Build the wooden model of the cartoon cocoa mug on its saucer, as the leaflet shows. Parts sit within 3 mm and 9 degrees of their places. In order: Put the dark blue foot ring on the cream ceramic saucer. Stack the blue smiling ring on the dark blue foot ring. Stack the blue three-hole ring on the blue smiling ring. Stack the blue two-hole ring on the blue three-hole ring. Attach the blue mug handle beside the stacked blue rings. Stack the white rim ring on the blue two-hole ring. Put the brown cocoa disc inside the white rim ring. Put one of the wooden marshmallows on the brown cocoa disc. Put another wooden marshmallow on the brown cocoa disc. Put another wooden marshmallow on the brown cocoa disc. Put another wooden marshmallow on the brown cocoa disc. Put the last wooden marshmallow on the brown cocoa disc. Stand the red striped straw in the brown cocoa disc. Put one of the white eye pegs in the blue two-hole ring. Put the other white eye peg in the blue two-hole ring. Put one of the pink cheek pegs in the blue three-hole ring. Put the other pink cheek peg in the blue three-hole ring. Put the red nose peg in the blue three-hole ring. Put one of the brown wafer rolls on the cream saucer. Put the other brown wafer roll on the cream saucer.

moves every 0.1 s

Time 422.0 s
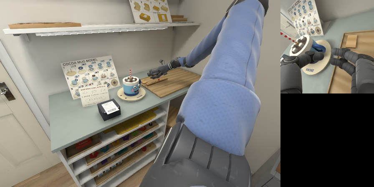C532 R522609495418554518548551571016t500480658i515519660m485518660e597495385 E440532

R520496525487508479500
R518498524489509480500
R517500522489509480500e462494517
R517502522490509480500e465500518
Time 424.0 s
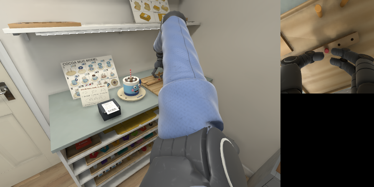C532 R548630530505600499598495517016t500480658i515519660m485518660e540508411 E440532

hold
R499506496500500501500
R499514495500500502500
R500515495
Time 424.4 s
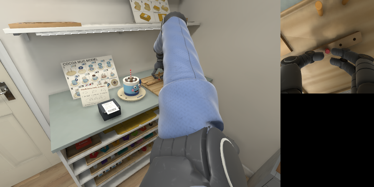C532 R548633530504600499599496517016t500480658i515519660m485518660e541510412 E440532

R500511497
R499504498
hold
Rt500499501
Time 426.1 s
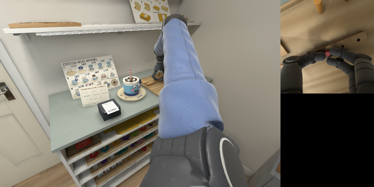C532 R548636530503600499599497517004t500485657i515515660m485509659e542511412 E440532

Rt500502500
hold
hold
R501495498
R501491498
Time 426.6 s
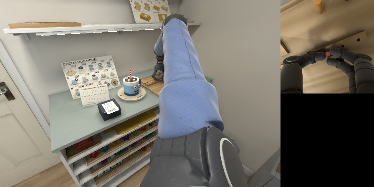C532 R548636529503600499599497517004t500485658i515515660m485509659e542511412 E440532

R500488498
R500486498
R499484498
R499483498
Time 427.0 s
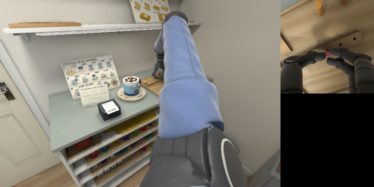C532 R548631529503600499599497517004t500485658i515515660m485509659e542508411 E440532

R500488498
hold
hold
hold
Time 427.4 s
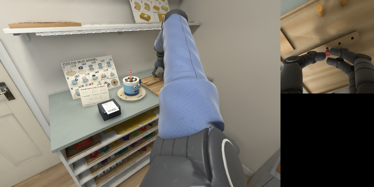C532 R548628529503600499599497517004t500485658i515515660m485509659e541507410 E440532

R500488497
R499476496501500501500
R497459493502499502500
R495449490503499503500i500496499m500499500
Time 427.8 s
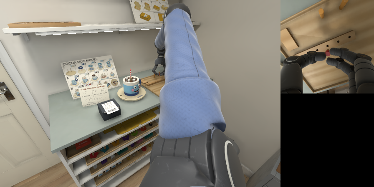C532 R548619528502600501598498517004t500485658i515515660m485509659e543500407 E440532

R493451487504499505500
R492458485505498506500e516472482
R492463484505498507500e513472480
R490464482507498508500e515470477
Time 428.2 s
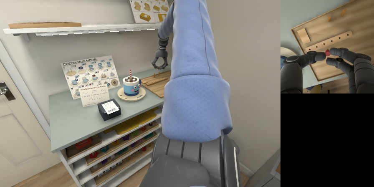C532 R544601523493599508598505520003t500485658i515515660m485508659e549482396 E440532

R488467478508498510500e519470474
R487468475509497511500e520471472
R486471473510497512500e521473471
R483475469512497514500e524474469
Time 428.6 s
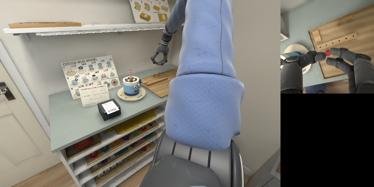C532 R538587513478595521595517525003t500485658i515515660m485508659e557465381 E440532

R482478467513497515500e532478467
R480482464514496515500
R480487463515496516500
R479491462516496517500
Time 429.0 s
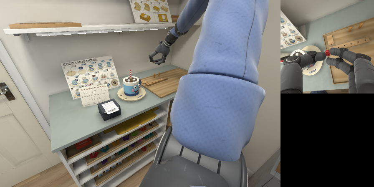C532 R529580499457581538589531534003t500485658i515515660m485508659e572455365 E440532

R476497459518496518500
R474503456519496519500
R472512453520496520500
R470522450522496520500e561549507
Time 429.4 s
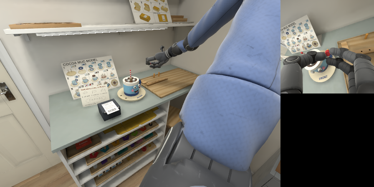C532 R519579484437557553578542547003t500485658i515515660m485508659e596461355 E440532

R471530454521497519500e554562522
R474535462517498517500
R477540468515498514500
R480545473513498511500
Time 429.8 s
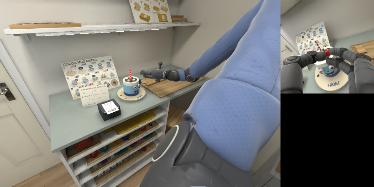C532 R507593465425519563564545562003t500485658i515515660m485508659e614486365 E440532

R483548477511498510500
R486551481509499508500
R490553488506499505500
R494546493504499503500
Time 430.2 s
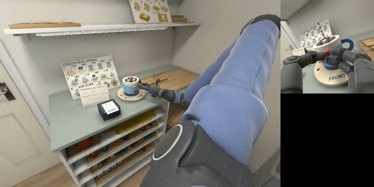C532 R502614457423503563558544569003t500485658i515515660m485508659e616516382 E440532

R497532496
R498518497501500501500
hold
hold
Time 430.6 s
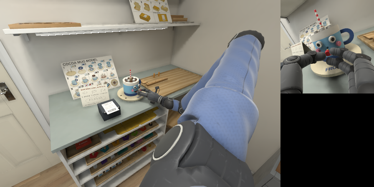C532 R502623456422501563557544570003t500485658i515515660m485508659e613526388 E440532

R501498498
hold
R497499501500502500500
R492498505500504500500t500503500i500496498
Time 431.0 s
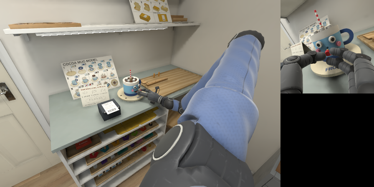C532 R502623456423501563557544569003t500485658i515515660m485508659e613526388 E440532

R492498505500504500500
R496498502
hold
hold
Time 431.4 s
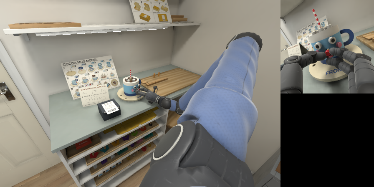C532 R499623458425501567560544567003t500486659i515515660m485508659e613528389 E440532

R500498498500499500500
R501498498500495500500
R502498498500492499500
R502499498500493499500
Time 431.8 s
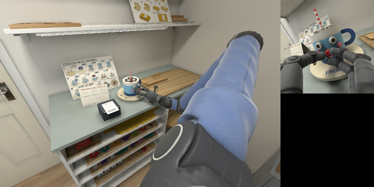C532 R500623458421501562556544570003t500486659i515515660m485508659e613526388 E440532

R500498498500497500500
R500498499
hold
hold
R500497500
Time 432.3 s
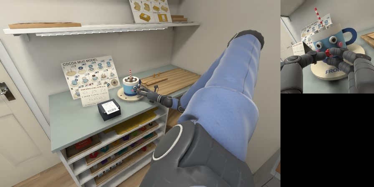C532 R499623458420501560554544572003t500486659i515515660m485508659e613526388 E440532

R499497501
R497497502500499500500
R497498502
R497499502
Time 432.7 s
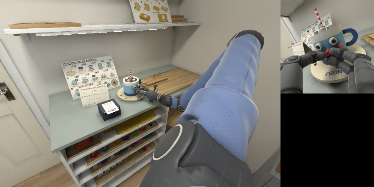C532 R499623459419501559553544572003t500486659i515515660m485508659e613526388 E440532

R500498499
R501498498
hold
hold
Rt500503498m500499500
